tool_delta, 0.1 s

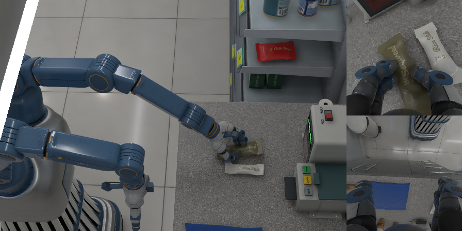R -165 1453 760, 0 100 0, 6 0 100, 115, tips 0 -72 116, 15 70 117, -15 70 117. L 140 1647 1055, 68 73 -10, -35 20 -91, 23, tips 0 23 114, 15 -22 116, -15 -23 117. Camera 2584, -4 81 59, 100 5 0

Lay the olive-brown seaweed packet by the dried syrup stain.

R500500500 L478508479499500501493t500497499i500503499m500505498
